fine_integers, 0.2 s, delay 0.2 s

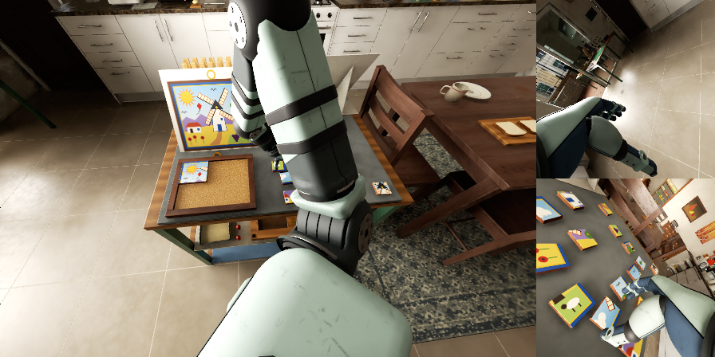R 281 -419 73, 2 2 -100, -73 -68 -3, 62, tips 12 2 104, 20 77 105, 5 77 105, -8 33 55. L 453 379 261, 0 0 -100, -99 -15 0, 81, tips 13 10 103, 18 -89 104, 3 -89 105, -11 -90 102. Base. Head -53 55. Camera 96 -57 576, 34 -46 -82, -80 -60 0
28124,-41908,7299,-28540,12395,-174,6195,1241,216,10440,1993,7662,10510,497,7678,10491,-817,3346,5516,45301,37947,26081,-23811,20443,28,8060,1262,1030,10332,1774,-8899,10427,336,-8948,10526,-1055,-9013,10209,0,0,0,-9302,9602

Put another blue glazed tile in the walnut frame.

19436,-48961,7215,-28783,12497,-4,6178,1208,278,10437,1991,7631,10508,494,7684,10486,-819,3368,5489,45315,37942,26079,-23807,20437,33,8060,1259,1028,10332,1776,-8899,10427,336,-8948,10526,-1057,-9013,10209,-4,0,1,-9272,9601
